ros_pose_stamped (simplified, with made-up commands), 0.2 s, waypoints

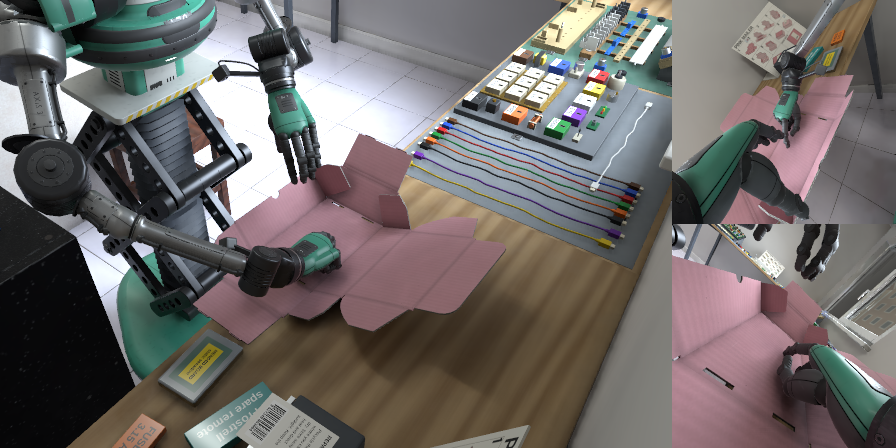R 487 -56 746, 3 37 -93, -2 93 37, 0, tips 33 78 95, 29 110 121, 5 41 64, -10 37 59, -22 38 54. L 347 26 892, 8 2 -100, -83 55 -6, 96, tips 15 12 123, 21 -102 125, 4 -105 125, -12 -106 122, -28 -102 103. Base. Camera 942 -649 1535, -43 61 -67, 81 59 2
right_pose: {position: {x: 0.4866, y: -0.0561, z: 0.7464}, orientation: {x: -0.004, y: 0.982, z: 0.186, w: 0.019}}
right_gripper: {position: 0.0000}
right_thumb: {thumb_x: 0.0331, thumb_y: 0.0780, thumb_z: 0.0946}
right_index: {index_x: 0.0288, index_y: 0.1097, index_z: 0.1212}
right_middle: {middle_x: 0.0054, middle_y: 0.0405, middle_z: 0.0641}
right_ring: {ring_x: -0.0098, ring_y: 0.0374, ring_z: 0.0589}
right_little: {little_x: -0.0222, little_y: 0.0378, little_z: 0.0542}
left_pose: {position: {x: 0.3469, y: 0.0259, z: 0.8921}, orientation: {x: -0.474, y: 0.879, z: -0.010, w: 0.040}}
left_gripper: {position: 0.0960}
left_thumb: {thumb_x: 0.0153, thumb_y: 0.0119, thumb_z: 0.1231}
left_index: {index_x: 0.0213, index_y: -0.1023, index_z: 0.1253}
left_middle: {middle_x: 0.0041, middle_y: -0.1054, middle_z: 0.1250}
left_ring: {ring_x: -0.0124, ring_y: -0.1064, ring_z: 0.1215}
left_little: {little_x: -0.0279, little_y: -0.1024, little_z: 0.1034}
base: {forward: 0.0000, left: 0.0000, turn_left: 0.000}

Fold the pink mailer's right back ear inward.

right_pose: {position: {x: 0.4817, y: -0.0595, z: 0.7278}, orientation: {x: -0.010, y: 0.988, z: 0.153, w: 0.018}}
right_thumb: {thumb_x: 0.0333, thumb_y: 0.0780, thumb_z: 0.0947}
right_index: {index_x: 0.0287, index_y: 0.0825, index_z: 0.1263}
right_middle: {middle_x: 0.0054, middle_y: 0.0405, middle_z: 0.0640}
right_ring: {ring_x: -0.0098, ring_y: 0.0375, ring_z: 0.0588}
right_little: {little_x: -0.0221, little_y: 0.0378, little_z: 0.0541}
left_pose: {position: {x: 0.3491, y: 0.0256, z: 0.8859}, orientation: {x: -0.482, y: 0.875, z: -0.012, w: 0.040}}
left_gripper: {position: 0.0939}
left_thumb: {thumb_x: 0.0153, thumb_y: 0.0069, thumb_z: 0.1246}
left_index: {index_x: 0.0208, index_y: -0.1018, index_z: 0.1253}
left_middle: {middle_x: 0.0041, middle_y: -0.1023, middle_z: 0.1250}
left_ring: {ring_x: -0.0124, ring_y: -0.1019, ring_z: 0.1215}
left_little: {little_x: -0.0276, little_y: -0.1003, little_z: 0.1040}
